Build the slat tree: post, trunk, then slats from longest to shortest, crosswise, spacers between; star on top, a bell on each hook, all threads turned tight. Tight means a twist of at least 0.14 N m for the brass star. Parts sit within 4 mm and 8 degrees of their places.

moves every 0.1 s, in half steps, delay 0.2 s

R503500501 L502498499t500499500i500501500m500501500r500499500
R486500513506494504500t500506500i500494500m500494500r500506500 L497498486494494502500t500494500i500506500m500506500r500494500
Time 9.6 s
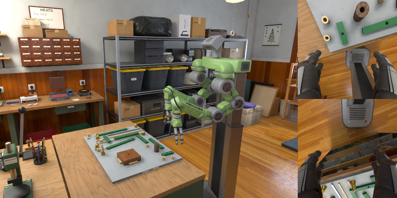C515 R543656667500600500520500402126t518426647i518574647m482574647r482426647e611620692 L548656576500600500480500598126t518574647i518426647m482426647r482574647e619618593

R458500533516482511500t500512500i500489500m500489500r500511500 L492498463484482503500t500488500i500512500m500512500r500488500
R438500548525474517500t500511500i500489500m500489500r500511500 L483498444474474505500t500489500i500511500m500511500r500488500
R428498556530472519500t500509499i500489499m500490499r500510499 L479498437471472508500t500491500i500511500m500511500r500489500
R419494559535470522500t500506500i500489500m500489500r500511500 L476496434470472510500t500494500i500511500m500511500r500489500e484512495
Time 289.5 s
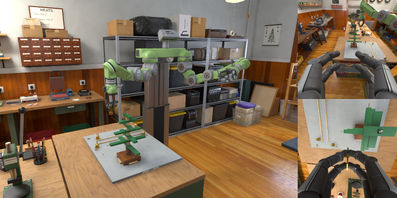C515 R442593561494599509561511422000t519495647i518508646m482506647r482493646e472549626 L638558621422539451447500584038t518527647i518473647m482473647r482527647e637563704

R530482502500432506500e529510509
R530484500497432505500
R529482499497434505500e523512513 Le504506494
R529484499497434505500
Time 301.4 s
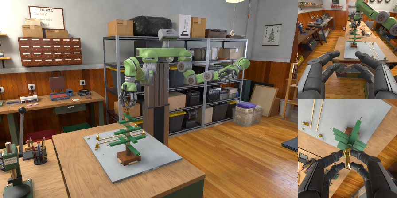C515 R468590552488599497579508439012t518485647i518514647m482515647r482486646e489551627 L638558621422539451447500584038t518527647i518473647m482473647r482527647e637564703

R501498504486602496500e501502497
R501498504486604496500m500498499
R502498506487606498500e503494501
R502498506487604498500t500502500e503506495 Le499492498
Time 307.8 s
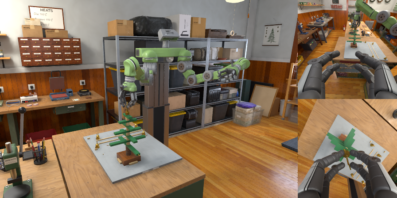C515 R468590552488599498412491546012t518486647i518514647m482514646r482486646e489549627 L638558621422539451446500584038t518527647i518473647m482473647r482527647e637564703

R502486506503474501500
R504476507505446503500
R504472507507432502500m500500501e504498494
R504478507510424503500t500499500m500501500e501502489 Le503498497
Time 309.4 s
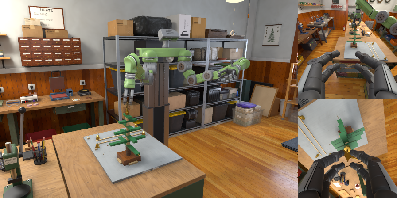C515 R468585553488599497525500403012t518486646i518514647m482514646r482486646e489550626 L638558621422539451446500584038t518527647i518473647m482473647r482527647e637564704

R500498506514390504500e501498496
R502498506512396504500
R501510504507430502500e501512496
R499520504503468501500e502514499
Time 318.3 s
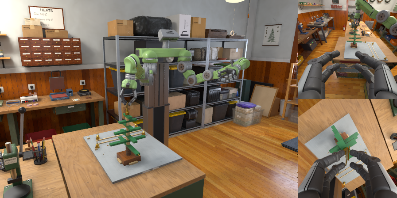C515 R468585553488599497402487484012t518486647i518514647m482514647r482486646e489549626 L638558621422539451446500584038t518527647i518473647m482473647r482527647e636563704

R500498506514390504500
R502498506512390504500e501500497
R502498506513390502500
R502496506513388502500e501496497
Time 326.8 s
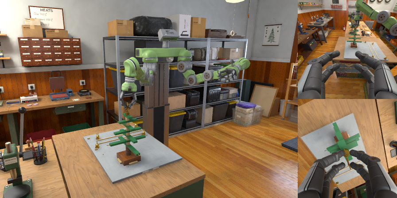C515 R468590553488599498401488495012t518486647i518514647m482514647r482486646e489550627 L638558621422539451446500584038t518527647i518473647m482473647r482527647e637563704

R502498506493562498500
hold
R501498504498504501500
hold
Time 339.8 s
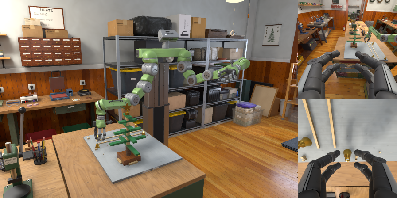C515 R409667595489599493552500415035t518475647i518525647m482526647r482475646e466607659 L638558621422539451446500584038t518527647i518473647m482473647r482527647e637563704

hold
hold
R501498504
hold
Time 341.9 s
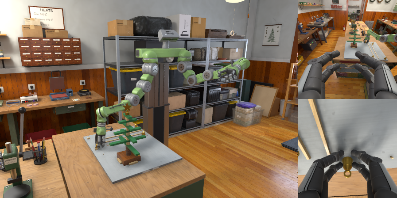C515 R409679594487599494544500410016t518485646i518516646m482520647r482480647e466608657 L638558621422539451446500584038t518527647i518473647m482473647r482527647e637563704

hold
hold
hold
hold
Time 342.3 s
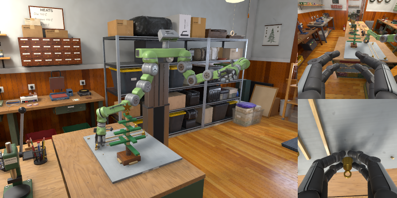C515 R409680595487599494544500410003t518489643i518508642m482519646r482481646e466608657 L638558621422539451446500584038t518527647i518473647m482473647r482527647e637563704

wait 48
R501476504
R501452504
R503430503498494501500
R508428506500486500500
R520446508500470500500
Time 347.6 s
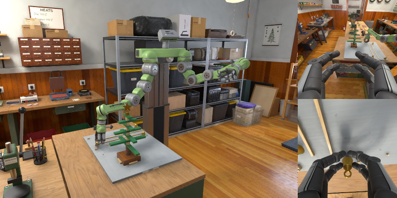C515 R410674595487599494544500410003t518489643i518508642m482519646r482481646e467608658 L637558621422539451447500584038t518527647i518473647m482473647r482527647e637563704

R529470509500454500500
R535486511500442500500
R540490512500436500500
R542492513500432500500
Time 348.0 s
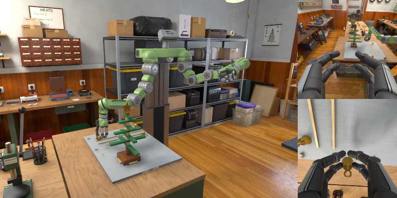C515 R414664596488599490566500425003t518489643i518508642m482519646r482481646e470610661 L638558621422539451447500584038t518527647i518473647m482473647r482527647e637563704

R542492513500432500500
R540492512499434498500
R540492512499434498500
R541492514500434500500
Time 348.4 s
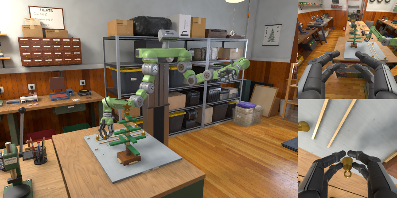C515 R423663598494599485594500465003t518489643i518508642m482519646r482481646e474614666 L638558621422539451447500584038t518527647i518473647m482473647r482527647e637563704

R541492514500434500500
R540490512500434500500
R541492509500436500500
R542498499499444498500
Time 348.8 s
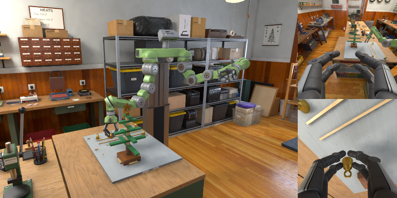C515 R432661600502599484599501514003t518489643i518508642m482519646r482481646e477616669 L638558621422539451447500584038t518527647i518473647m482473647r482527647e637563704

R541506484499456498500
R533512474500474500500
R526514472500490500500
R513508483
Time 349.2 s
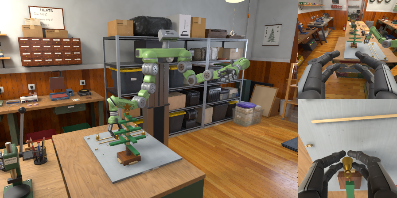C515 R441662598507599486587501550003t518489643i518508642m482519646r482481646e479617669 L638558621422539451446500584038t518527647i518473647m482473647r482527647e637563704

R505500496500500500500
hold
hold
hold
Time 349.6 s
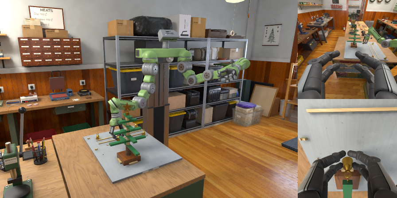C515 R443663595508599486586500552003t518489643i518508642m482519646r482481646e480616667 L638558621422539451446500584038t518527647i518473647m482473647r482527647e637563704

hold
hold
hold
hold
R499498503
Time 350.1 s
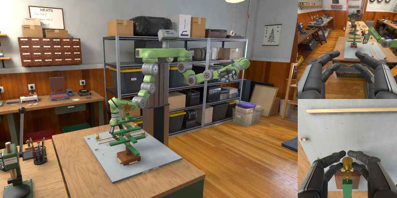C515 R443663595508599486586500552003t518489643i518508642m482519646r482481646e480616667 L638558621422539451446500584038t518527647i518473647m482473647r482527647e637563704

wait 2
R501498502500492500500
R500496500500484500500
R497496499503480501500
R499496496503480501500
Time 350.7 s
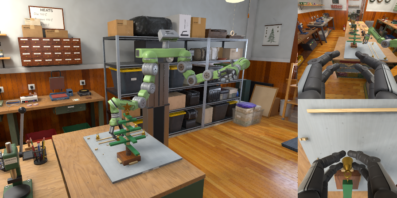C515 R443663595508599487585500553003t518489643i518508642m482519646r482481646e480616666 L638558621422539451446500584038t518527647i518473647m482473647r482527647e637563704

R505498490501484502500
R509498484
R510500486500496500500
R511502488500498500500
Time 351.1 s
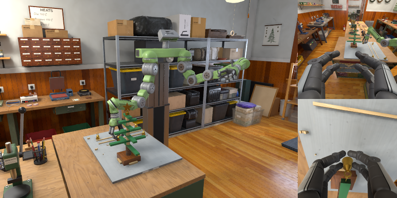C515 R443663592509599489576500565003t518489643i518508642m482519646r482481646e479615663 L638558621422539451446500584038t518527647i518473647m482473647r482527647e637563704

R509502489
R506504492
R504504494
R505504496
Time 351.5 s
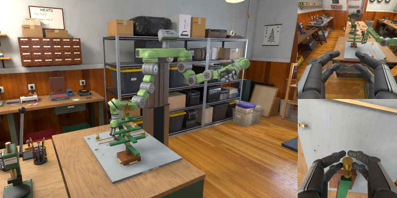C515 R445664590509599490575500566003t518489643i518508642m482519646r482481646e479614662 L638558621422539451446500584038t518527647i518473647m482473647r482527647e637563704

R504500499
hold
hold
hold
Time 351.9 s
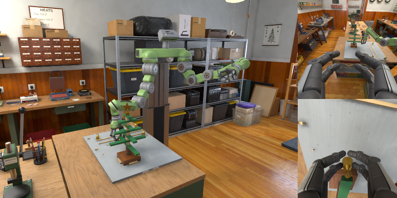C515 R446665588509599490575500566003t518489643i518508642m482519646r482481646e479614661 L638558621422539451446500584038t518527647i518473647m482473647r482527647e637563704

R501498502
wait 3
Rt500499501i500501501m500488496
Rt500496501i500505502m500493497r500507498
Rt500490503i500512504m500501500r500499500
Rt500487503i500516504m500506501r500494501
Rr500494501
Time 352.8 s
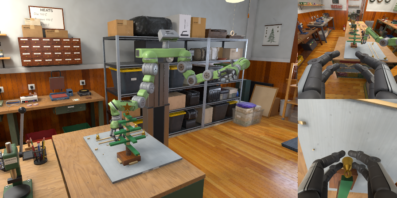C515 R446665588509599489575500566012t518485645i518513644m482520646r482480646e479614661 L638558621422539451446500584038t518527647i518473647m482473647r482527647e637563704

Rm500505500r500494500
Rt500498500i500503500m500502500r500498500
hold
hold
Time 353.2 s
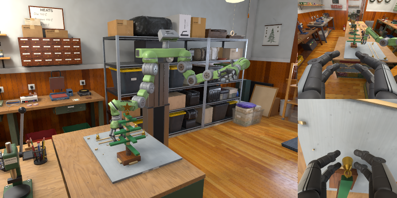C515 R446665588509599489575500566033t518475647i518525647m482525647r482474647e479614661 L638558621422539451446500584038t518527647i518473647m482473647r482527647e637563704

hold
R492494520t500497500i500503500m500502500r500498500
R480488541
R473472551i500502500r500498500
R470456555t500501500i500499500m500498500r500501500
R458452556503504503500t500506499i500493499m500492499r500507499
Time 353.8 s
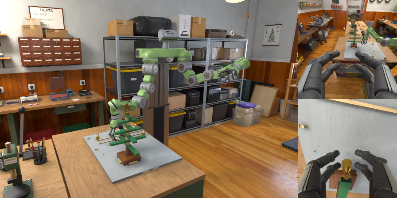C515 R443664593509599489575500566039t518472647i518528647m482527647r482473647e479615665 L638558621422539451447500584038t518527647i518473647m482473647r482527647e637563704

R445462557508508506500t500502500i500498500m500498500r500502500
R431484559513510506500
R418504564516512509500
R411514568516514511500
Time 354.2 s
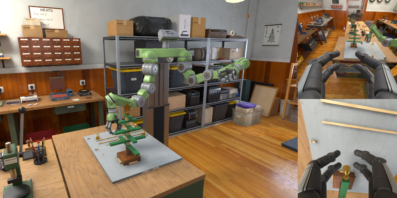C515 R433655605506599492578501563033t518476646i518524646m482523647r482476646e475613668 L638558622422539451447500584038t518527647i518473647m482473647r482527647e637563704

R409516569515516512500m500501500
R410514571515516512500
R412514570516514511500
R417516566516514509500
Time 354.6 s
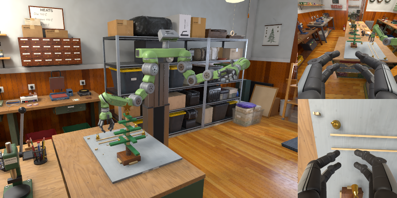C515 R414658619499600503584500554035t518475647i518525647m482525647r482475646e468612670 L638558621422539451447500584038t518527647i518473647m482473647r482527647e637563704

R426518557514512510500
R450524540509508508500
R475530521506504504500
R492520509
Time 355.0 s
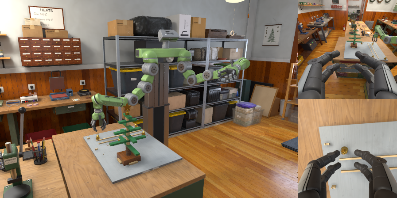C515 R399662631494599513589499546035t518475647i518525647m482525647r482475647e462611670 L638558621422539451446500584038t518527647i518473647m482473647r482527647e637563704

hold
hold
hold
hold
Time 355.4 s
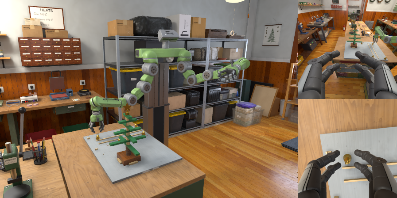C515 R395666634493599516589499545035t518475647i518525647m482525647r482475647e461611670 L638558621422539451446500584038t518527647i518473647m482473647r482527647e637563704

hold
R500500500
hold
hold
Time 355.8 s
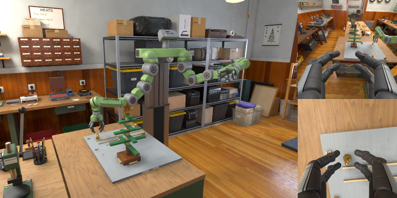C515 R395666634493599516589500545035t518475647i518525647m482525647r482475647e461611670 L638558621422539451446500584038t518527647i518473647m482473647r482527647e637563704

hold
R501516502498494501500
R500534500499488503500
R501542502501490502500
R501538502
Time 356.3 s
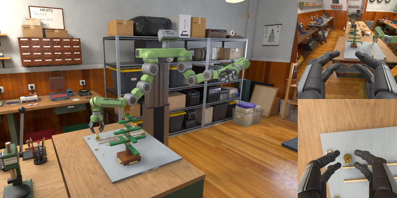C515 R395668633492599515589500546035t518474647i518525647m482525647r482475647e461612670 L638558621422539451446500584038t518527647i518473647m482473647r482527647e637563704

R501534502500498500500
R501526502498498501500
R501514502
hold
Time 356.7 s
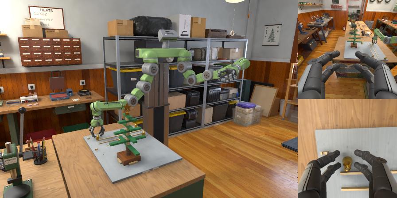C515 R395677633491598515586500551035t518474647i518525647m482525647r482475647e462614671 L638558621422539451446500584038t518527647i518473647m482473647r482527647e637563704

hold
R501498504t500503500i500497500m500497500r500503500
Rt500509500i500492500m500491500r500508500
Rt500512500i500488500m500488500r500512500
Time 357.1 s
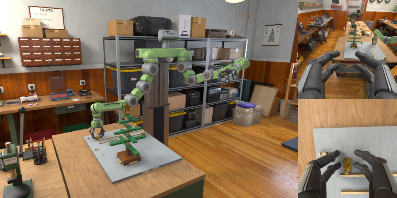C515 R395678633491599515586500551035t518475647i518525647m482525647r482475647e462614671 L638558621422539451446500584038t518527647i518473647m482473647r482527647e637563704

Rt500504499i500494499m500494499r500506499
Rt500503498i500493497m500490496r500509497
Rt500504497i500492496m500486494r500513495
Rr500513495
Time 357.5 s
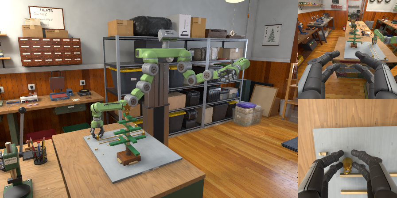C515 R395678633491599515586501551016t518485647i518516647m482520648r482480648e462614671 L638558621422539451446500584038t518527647i518473647m482473647r482527647e637563704

hold
hold
hold
hold
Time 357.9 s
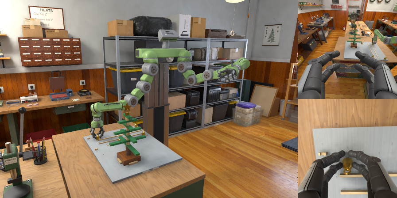C515 R395678633491598515586501551004t518488644i518508643m482519647r482480647e462614671 L638558621422539451446500584038t518527647i518473647m482473647r482527647e637563704

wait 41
R501500502
hold
hold
hold
hold
hold
hold
hold
R501478502
R501456502
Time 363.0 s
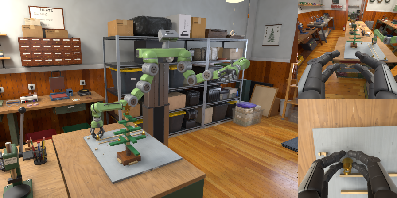C515 R395678633491599515586501551004t518488644i518508643m482520647r482480647e462614671 L638558621422539451446500584038t518527647i518473647m482473647r482527647e637563704

R501434502
R501420504
R499412504
R499414503e489478491
